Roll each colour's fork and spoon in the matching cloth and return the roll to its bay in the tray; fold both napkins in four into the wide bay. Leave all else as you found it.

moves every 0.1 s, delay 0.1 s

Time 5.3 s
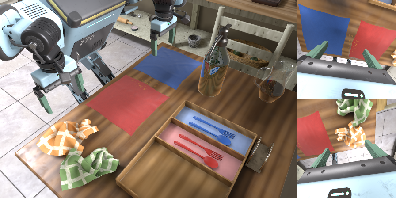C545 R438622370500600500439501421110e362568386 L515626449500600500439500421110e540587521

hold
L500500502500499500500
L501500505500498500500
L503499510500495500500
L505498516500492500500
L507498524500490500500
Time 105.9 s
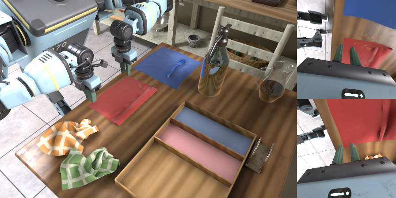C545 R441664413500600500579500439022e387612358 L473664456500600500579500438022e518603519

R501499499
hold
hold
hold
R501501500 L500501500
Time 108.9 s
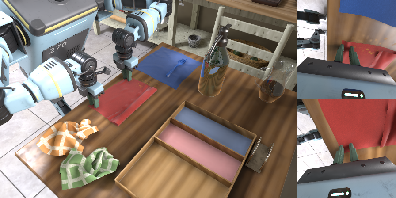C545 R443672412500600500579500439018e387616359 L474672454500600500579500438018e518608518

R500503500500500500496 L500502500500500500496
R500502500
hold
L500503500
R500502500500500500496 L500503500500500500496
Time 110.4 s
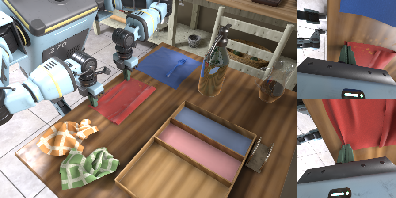C545 R443672412500600500579501439002e387616359 L474672454500600500579500439002e518608518

R500502500500500500505
L500503501500500500495
R500503499500500500495 L500502501
hold
hold
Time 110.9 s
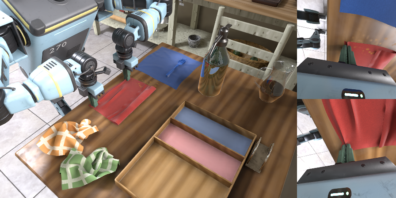C545 R443672412500600500579500439001e387616359 L474672454500600500579500439001e518608518

R500502500
L501503501
hold
hold
hold
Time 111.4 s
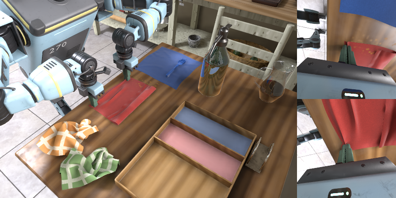C545 R443672412500600500579500439001e387616359 L474672454500600500579500439001e518608518

hold
L501502500
R500501499 L501501500
R501498499 L502498500
R501496499 L503495499
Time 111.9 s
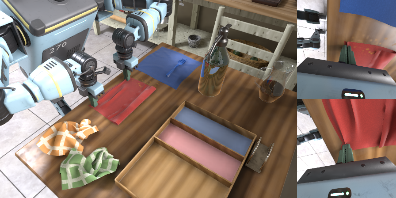C545 R443672412500600500579501439001e387616359 L474672454500600500579500439001e518608518

R501493499 L503493499
R501491498499500500500 L502492499
R501492498 L502492499
R501494499 L502493499
R501496499 L502495499
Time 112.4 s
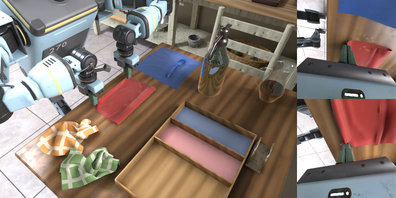C545 R443668412500600500579500439001e388615359 L476668454500600500579500439001e518606518

R501498499 L502498499501500499500
L501499500
hold
hold
hold
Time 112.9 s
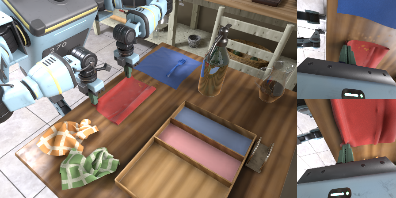C545 R444667411500600500579500439001e388614359 L476667453500600501579500439001e518605518

R500498499 L501499500
R501497499 L502498499
R503494498 L503495498
R505492496 L504492497
R506489495 L506489495
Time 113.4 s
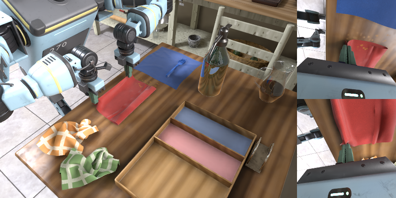C545 R445665411500600500579500439001e388613359 L477665453500600501579500439001e518605518

R507487495 L507487494
R508486494 L508486494
R508486494 L508486493
R509487493 L509487493
R510488492 L510488492
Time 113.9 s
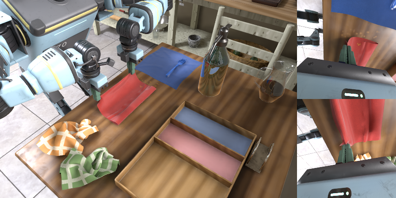C545 R449658408500600500579500439001e390610359 L481658449500600501579500439001e517601517

R511489491 L511489491
R512491491 L512491491
R512492491 L512492491
R512492490 L512492491
R513493490500500501500 L513493490500500501500
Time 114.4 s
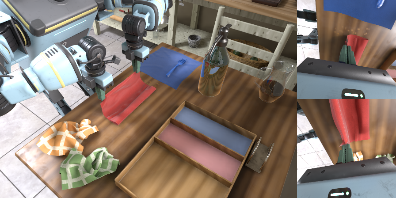C545 R455652403500600500579500439001e392607360 L488652444500600501579500439001e517599516

R513495490501500501500e506493503 L513495490501500501500
R513497489501500501500e506494503 L513497490501500502500
R513498489501500502500 L513498490501500502500
R513499490502500502500 L514499490502500502500
R513500489502500502500 L514500490
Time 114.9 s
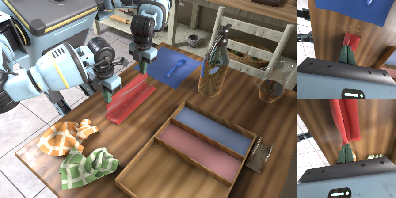C545 R463650397497600502579504439001e396605362 L495650439497600502579504439001e516599513

R512502489501500502500 L513502490502500501500
R513504490501500502500 L513504491502500502500
R513505490501500502500 L513505490502500502500
R513506490501500502500 L514506490501499502500
R512506490501500502500 L513507491501500502500
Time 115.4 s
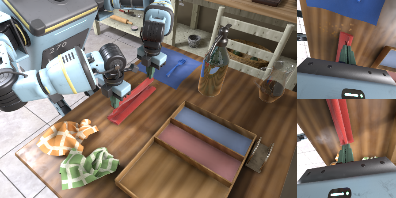C545 R470652392493600505579509439001e401606365 L502652433493600506579509439001e514600507

R511507490502500502500 L512508491502500502500
R511509490502500502500 L511509492502500502500
R510510491502500502500 L510510492502500502500
R510511492501500502500 L511511492502500502500
R509512492501500503500 L510511493502500502500
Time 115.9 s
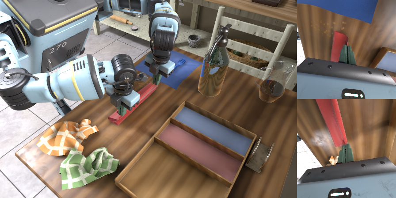C545 R477656387489599509578515440001e407608368 L508656428489599509578515440001e512604501

R508512493501500502500 L509512494502500502500
R508512494 L509513494
R506512494500500500500 L507512495
R504510496 L505510497
R503506497 L503507498
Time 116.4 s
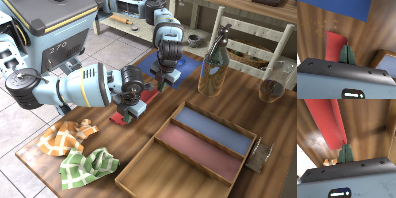C545 R481663383486598510578517440001e411612372 L513663425486598511578518440001e509607495

R502503498 L501503499
L501501500
R500501500
hold
hold
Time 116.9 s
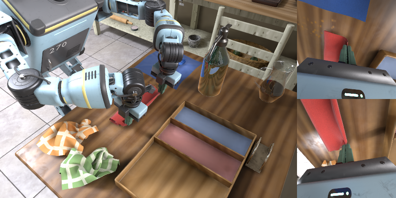C545 R482664383486599510578517440001e412613372 L514664424486598511578518440001e508608494

hold
R500500499 L501500500
R501501498 L502501499500500499500
R503502498499500499500 L503502498499500499500
R505503497498500498500 L504504497499500498500
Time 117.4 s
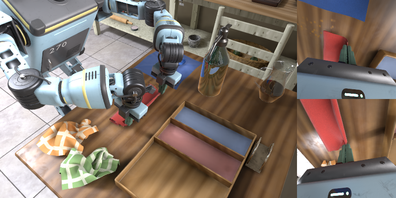C545 R482665382487599510578517440001e412613372 L514665424487599511578517440001e508608494

R506504496498500498500 L506505496498500497500
R506506495498500498500 L506506494498500497500
R506507495498500498500 L506506495498500498500
R506507495498500498500e501499501 L506507495499500498500
R505506496498500498500 L505507496499500498500e498500498
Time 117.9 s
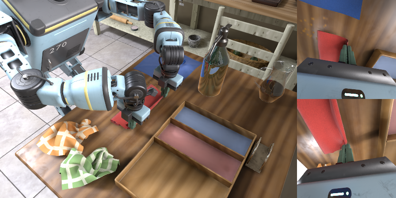C545 R485668380491599507579512439001e413614373 L517668421491599507579511439001e508609493

R503505497 L503506498
R502503499500500499500 L502503499499500499500
R501503499500500499500 L501503499
hold
hold
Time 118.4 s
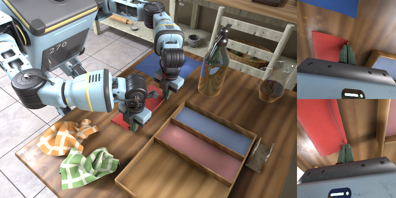C545 R487670379493600505579509439001e414614374 L519670420493600506579509439001e507610492

hold
R500500500500500500515 L500500500500500500514
hold
hold
hold
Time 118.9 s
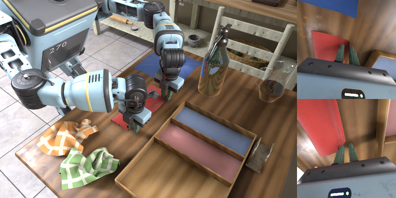C545 R487670379493600505579509439016e414614374 L519670420493600506579509439015e507610492

hold
hold
hold
hold
hold
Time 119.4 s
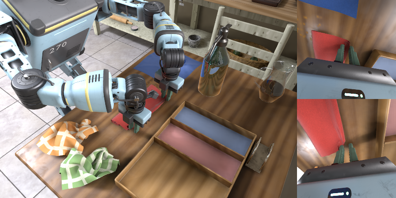C545 R487670379493600505579509439016e414614374 L519670420493600506579509439015e507610492

hold
R500499500 L500498500
R500496500 L500496500
R501492499 L501493500
R502489499 L501490499
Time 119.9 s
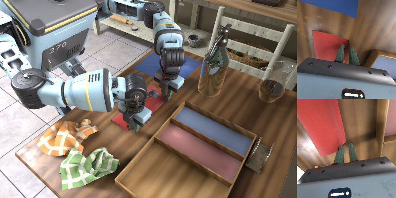C545 R487669379493600505579509439016e414613374 L519669420493600506579509439015e507610492

R501486500 L501486499
R500483500499500500503 L500483500499500499503
R497482502498500499500 L498481502498500498500
R495482504498500497503 L495482504498500497500
R494483504498500497500 L494483505498500497500
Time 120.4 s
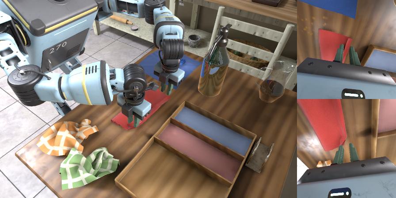C545 R487660379494600503579506439021e413609373 L518660420495600504579506439018e508605494

R494484505498500497500 L494484505498500498503
R495487505498500498500 L495486504498500498500
R496489503499500498500 L496489503499500498500
R497493502 L497493502
R498496501 L498496501
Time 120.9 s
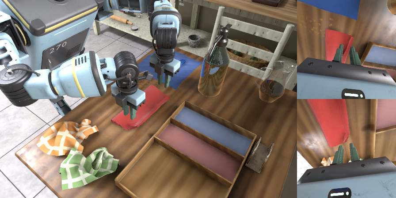C545 R484652381500600500579500439021e408606369 L515653423500600501579501439021e511601499

R500498501499500500500 L499498501499500500500
hold
L500500500
hold
hold
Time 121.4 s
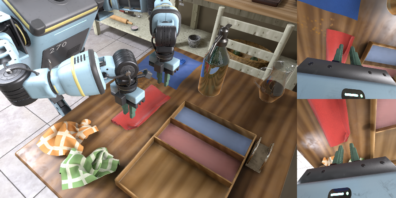C545 R483652382500600499579500439021e408605369 L515652423500600500579500439021e511600500

hold
R498501502 L499500502
R497501504 L497500505
R494500508 L495500509
R492499512500500500503e494497496 L493500513
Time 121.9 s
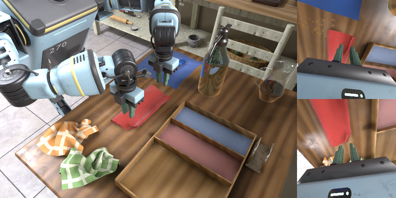C545 R483652383500600499579500439021e408606369 L514652424500600500579500439021e511600501

R489500517e492497495 L490499518
R486500520 L488499522500500500503
R486499521 L487499523e507494521
R486500521 L487501523
R488500519 L489500519
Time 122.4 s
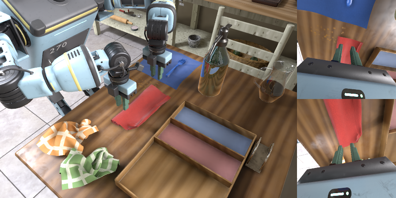C545 R476652393500600499579500439024e404605366 L508652435500600500579500439024e515599511

R491500514 L491500515
R494500509 L494500510
R496501505 L497500506
R498500503
hold
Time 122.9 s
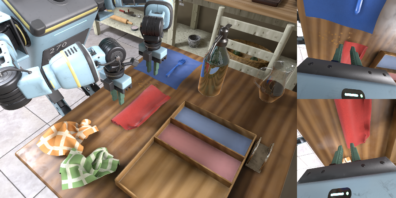C545 R472652399500600499579500439024e403606366 L504652442500600500579500439024e517599518

R500500500
hold
hold
B500502500
B500506500
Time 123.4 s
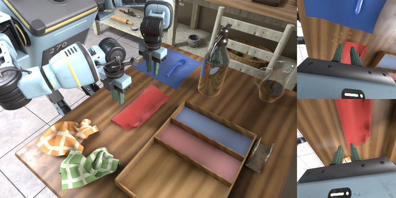C545 R471652399500600499579500439024e403606366 L504652441500600500579500439024e517599518

B500511500
B501515500
B501519500
B500522500
B500525500
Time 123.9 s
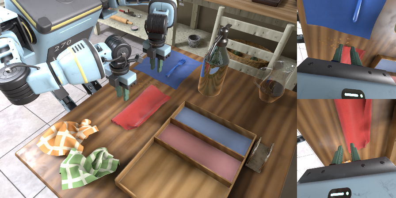C545 R476652405500600499579500439024e407606371 L509652447500600500579500439024e521599523

B500529500
B500531500
B500533500
B500535500
B500537500
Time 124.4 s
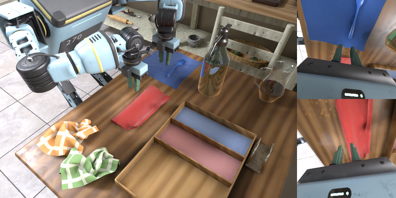C545 R487652418500600499579500439024e417606383 L520652461500600500579500439024e531599535

B500537500
B500537500
B500536500
B500536500
B500535500
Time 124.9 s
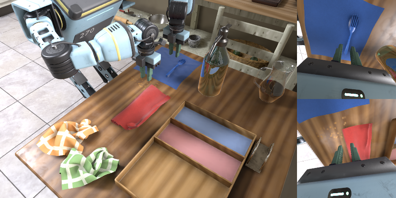C545 R499652435499600499579500439024e429606400 L532652477500600500579500439024e544599552

B500533500
B500531500
B500528500
B500525500
B500522500
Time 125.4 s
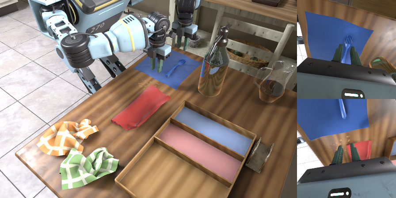C545 R510652449499600499579500439024e440606414 L543652491500600500579500439024e555599566

B500518500
B500514500
B500510500
B500506500
hold
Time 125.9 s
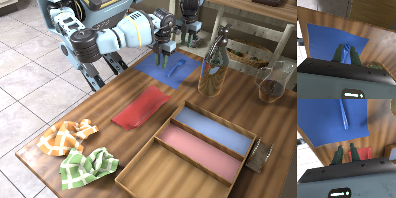C545 R515652455499600499579500439024e446606421 L548652497500600500579500439024e560599573

hold
R501500498 L501500498
R504501497 L504501497
R508502495 L508502495
R512503493 L511503493
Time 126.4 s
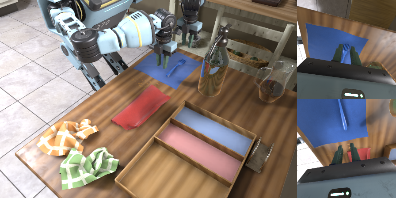C545 R516652454499600499579500439024e447606422 L549652496500600500579500439024e561599573

R515504490 L515504490
R518505487 L519505488
R520506486 L520506487
R519508487501500499500 L518508487
R515512490 L514512490
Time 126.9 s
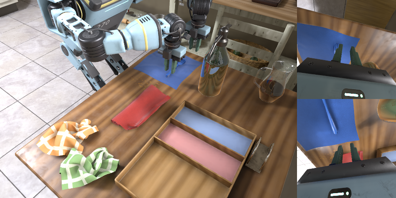C545 R526655448499600500579500439024e452607425 L558655490500600500579500439024e560601568

R511515492 L510515493
R507516495 L507516495
R504515497 L505515497
R502510498 L502511498
R501506499 L501507499
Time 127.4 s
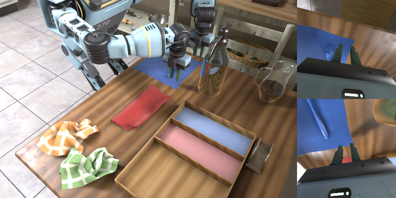C545 R530663445500600500579500439024e455611428 L563663487500600500579500439024e559605564

hold
R500501500
hold
hold
hold
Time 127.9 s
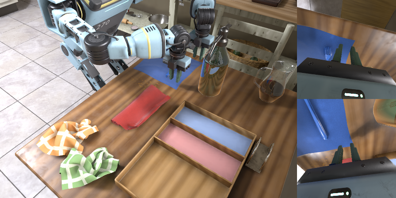C545 R531664445500600500579500439024e455612428 L563664487500600500579500439024e558606564

hold
hold
R499500501
hold
R500500500
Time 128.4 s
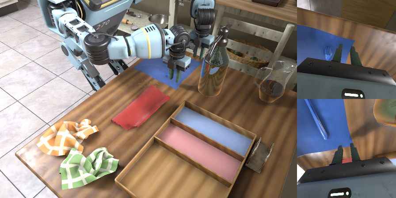C545 R530664445500600500579500439024e455612428 L563664487500600500579500439024e559606564

hold
hold
R500501500 L500501500
L501502499
R500503499e501497500 L501503498
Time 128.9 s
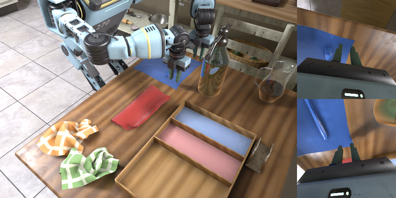C545 R530664445500600500579500439024e455612428 L563664487500600500579500439024e559606564

R500505499 L501505498
R500507499 L501507498
R500509500 L501508498
R500509500 L500509499
R500509500 L500510500
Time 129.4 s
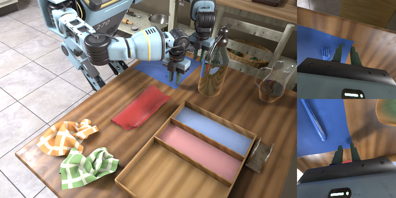C545 R530668444500600500579500439024e455613428 L564667486500600500579500439024e558608563

R500508500 L500508500
R500506500 L500506500
R500504500 L500504500
R500503500 L500503500
hold
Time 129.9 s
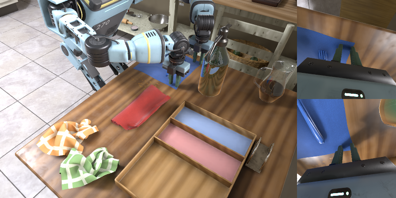C545 R530671444500600500579500439024e455615428 L564671486500600500579500439024e558610563

hold
hold
R500500500 L500501500
R500502500 L500502500
R500503500 L500503500
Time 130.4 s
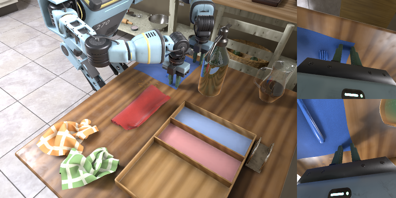C545 R530671444500600500579500439024e455615428 L564671486500600500579500439024e558610563

R500503500 L500503500
R500504500 L500503500500500500497
L500504500
R500504500500500500495 L500504500500500500495
hold
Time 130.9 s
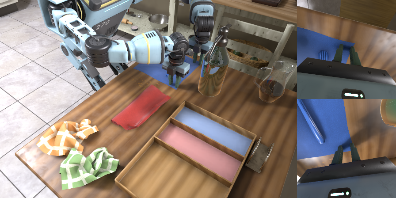C545 R530672444501600500579500439023e455615428 L564672486500600500579500439019e558610563

R500503499
L500503500
R500504499500500501496 L500503500501500500496
hold
R500503500
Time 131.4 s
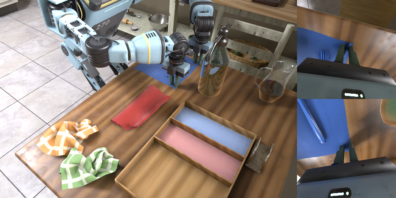C545 R530672444500600500579500439015e455615428 L564672486500600500579500439015e558610562

hold
R500503500500500500496 L500504500500500501496
hold
R500504500
hold
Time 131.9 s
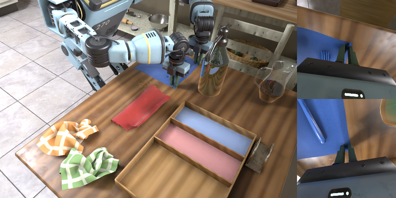C545 R531672444500600500579500439012e455615428 L564672486500600500579500439011e558610562

R500504500500500500497 L500503501500500500497
R500504500500500500497
hold
R499503500 L501504500
R499503500500500501497 L501504500501500500497
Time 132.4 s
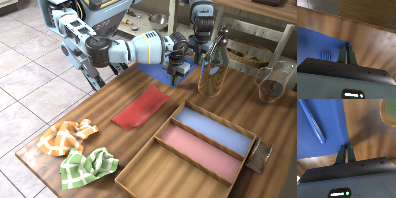C545 R531672444501600500579499439008e455615428 L564672486500600499579499439007e558610563

hold
R500504499500500500506 L500503501500500500505
hold
R500504499500500501495
L500504501501500500495
